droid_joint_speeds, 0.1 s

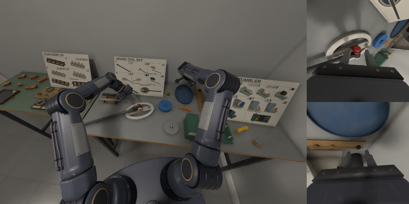R joints 15 44 7 64 -66 67 -73, 608 -482 108, 11 -59 -80, 99 -1 14, 44. L joints -5 60 9 56 11 78 8, 570 4 81, -26 -57 -78, 6 -82 57, 43. Torso joints 489. Base. Camera 50 -19 649, 63 -15 -76, -23 -97 0

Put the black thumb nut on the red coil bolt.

[0.19, 0.26, -0.15, -0.21, -0.40, -0.21, -0.40, 0.60, 0.01, 0.00, 0.00, 0.01, 0.00, 0.00, -0.01, 0.61, 0.003, 0.000, 0.000, 0.00]
